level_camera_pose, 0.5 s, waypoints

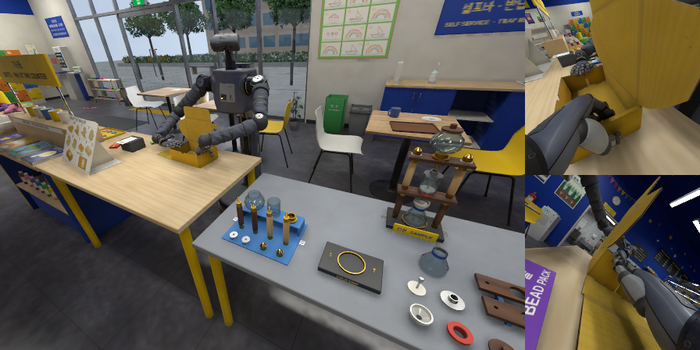R -592 619 1357, 54 75 -39, 61 -67 -43, 31, tips 56 104 74, 27 145 96, 4 153 102, -18 144 98, -39 123 85. L -345 572 1217, 22 88 42, 80 9 -60, 17, tips 15 -33 123, 21 -65 125, 4 -66 125, -13 -66 121, -28 -63 109. Base. Camera 1394, -2 51 86, 100 4 0
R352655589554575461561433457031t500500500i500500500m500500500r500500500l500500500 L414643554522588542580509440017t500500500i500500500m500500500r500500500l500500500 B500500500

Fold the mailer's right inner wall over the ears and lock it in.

R352657589552577463562436455025i504489509r496496504 L415643553522588542580509440002t503476490i499517494m501508497r500502499l500501499
